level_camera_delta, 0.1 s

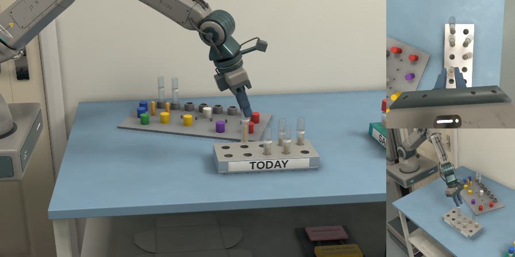R 125 506 1369, 33 94 8, 19 1 -98, 19. Base. Camera 1492, -1 38 93, 100 1 0

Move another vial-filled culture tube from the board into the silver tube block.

R499502501500500500497 B500500500
